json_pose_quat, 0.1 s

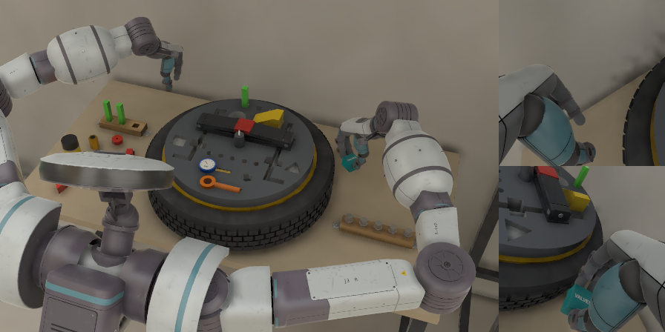R 766 -388 186, 0 -1 -100, 67 74 -1, 34, tips 21 31 153, 30 85 154, 6 86 154. L 890 218 231, 0 1 -100, -100 1 0, 17, tips 21 -32 153, 23 -84 155, 9 -54 93. Base. Camera -501 -511 1359, 68 23 -70, 32 -95 0
{"right": {"position": [0.766, -0.388, 0.186], "rotation": [0.000, 0.358, 0.934, -0.003], "gripper": 0.034, "thumb": [0.021, 0.031, 0.153], "index": [0.030, 0.085, 0.154], "middle": [0.006, 0.086, 0.154]}, "left": {"position": [0.890, 0.218, 0.231], "rotation": [0.003, -0.703, 0.712, 0.002], "gripper": 0.017, "thumb": [0.021, -0.032, 0.153], "index": [0.023, -0.084, 0.155], "middle": [0.009, -0.054, 0.093]}, "base": [0.000, 0.000, 0.000]}

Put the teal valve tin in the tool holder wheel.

{"right": {"position": [0.759, -0.337, 0.206], "rotation": [0.001, 0.321, 0.947, -0.003], "gripper": 0.019, "thumb": [0.024, 0.061, 0.143], "index": [0.030, 0.064, 0.148], "middle": [0.006, 0.076, 0.151]}, "left": {"position": [0.882, 0.269, 0.214], "rotation": [-0.002, -0.700, 0.715, 0.002]}}
